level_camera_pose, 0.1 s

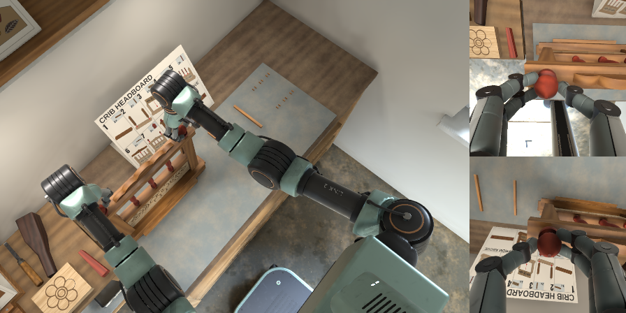R -161 1044 495, 0 100 0, -51 0 -86, 22, tips 0 -20 145, 12 19 146, -12 20 146. L -379 1042 247, 1 100 0, 67 0 74, 23, tips 0 20 145, 12 -20 146, -12 -19 146. Base. Camera 1415, 0 93 36, 100 0 0
R460761374500600500449500414022t500500500i500500500m500500500 L405761312501600500567500574023t500500500i500500500m500500500 B500500500

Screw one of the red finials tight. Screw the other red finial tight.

R460761374501600501413501451007t500522490i500483493m500482493 L405761311501600500595499531008t500482493i500514496m500514495
